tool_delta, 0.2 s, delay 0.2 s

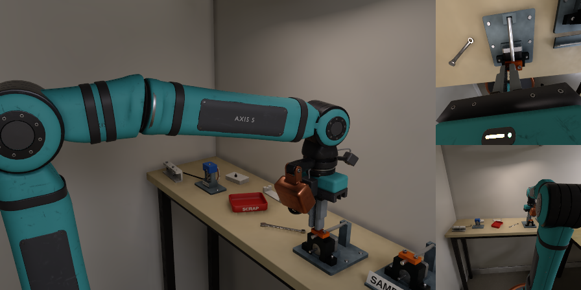R 208 439 798, 1 100 0, 64 -1 -77, 7. Camera 526, 0 31 95, 100 1 0

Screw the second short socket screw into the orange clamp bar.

R500500499501499509493
